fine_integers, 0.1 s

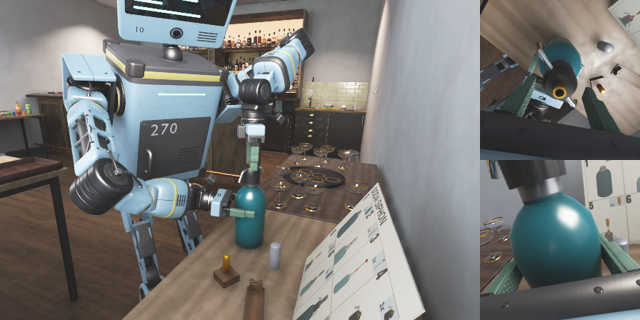R 383 97 125, 75 66 -7, 66 -75 -1, 94. L 378 92 267, -1 0 -100, 82 -57 0, 67. Base. Camera 917 -438 480, -72 64 -26, 66 75 2
38285,9731,12511,-18730,-6974,-17456,9385,37842,9247,26735,-27841,-14537,119,6746,0,0,0

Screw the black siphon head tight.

38272,9793,12512,-18729,-7005,-17457,8396,37814,9318,24797,-26451,-16833,107,6802,2,2,0
